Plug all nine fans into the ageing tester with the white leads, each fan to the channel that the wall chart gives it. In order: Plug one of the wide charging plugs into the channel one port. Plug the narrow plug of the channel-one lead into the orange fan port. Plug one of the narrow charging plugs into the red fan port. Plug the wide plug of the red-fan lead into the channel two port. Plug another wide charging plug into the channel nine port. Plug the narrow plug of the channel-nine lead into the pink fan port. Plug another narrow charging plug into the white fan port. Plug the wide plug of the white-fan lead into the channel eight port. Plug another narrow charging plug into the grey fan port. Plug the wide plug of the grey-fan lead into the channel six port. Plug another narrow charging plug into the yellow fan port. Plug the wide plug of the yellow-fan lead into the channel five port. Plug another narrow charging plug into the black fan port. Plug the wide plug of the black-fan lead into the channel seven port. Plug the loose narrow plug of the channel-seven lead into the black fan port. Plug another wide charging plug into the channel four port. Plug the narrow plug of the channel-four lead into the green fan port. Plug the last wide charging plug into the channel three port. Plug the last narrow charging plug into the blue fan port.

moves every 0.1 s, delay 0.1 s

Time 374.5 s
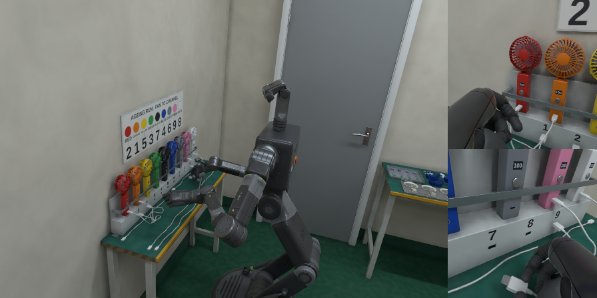C522 R467747717452588495473491596004t518533606i518560608m506545565r490542558l479541553e576721693 L449716598448566554585534540009t517470606i518436608m507456574r490460566l479461559e521691508

R505500516498519504500e494497504
R504501516499520504500e491497505
R503501515499519504500e489497505
R501501515498519504500e487496505
R498502518498516504500e485494507
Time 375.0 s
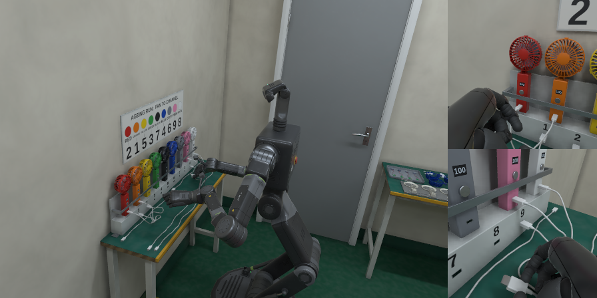C522 R470747725446584510507493599004t518533606i518560608m506545565r490542558l479541553e572720695 L449716598448566554585534540009t517470606i518436608m507456574r490460566l479461559e521691508

R495503521499514503500e483493505
R490506523499512502500e479492505
R484507522499511502500e474488508
R484506519499509502500e475488507
R487504515499507501500t499502499e480491503
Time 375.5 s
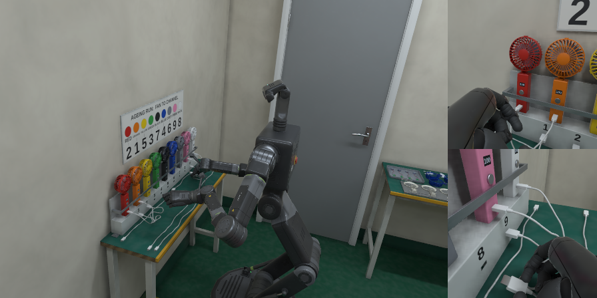C522 R466750736445581521531496595004t518533606i518560608m506545565r490542558l479541553e563716699 L449716598448566554585534540009t517470606i518436608m507456574r490460566l479461559e521691508

R493503508499504501500t499501499e489495500
hold
Rt500501499
hold
hold
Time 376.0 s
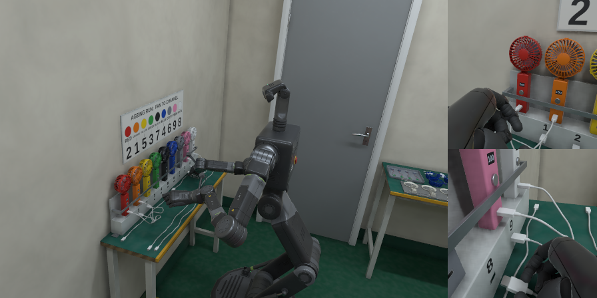C522 R462751740446580524537498593004t518533606i518560608m506545565r490542558l479541553e557713699 L449716598448566554585534540009t517470606i518436608m507456574r490460566l479461559e521691508

R498500502i500497498m500500501r500500501l500500501
R495500503
R494499503m500499502r500500501
R495499502499499500500r500500501l500499501
R497499502
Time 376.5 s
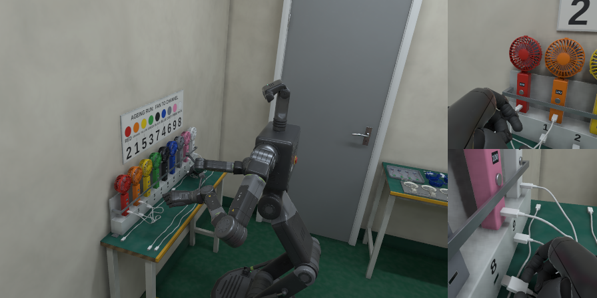C522 R460751740446580524537497593004t518533606i518560608m506544566r490542559l478541553e556712699 L449716598448566554585534540009t517470606i518436608m507456574r490460566l479461559e521691508

hold
hold
hold
R499500500
R498500500
R497500500
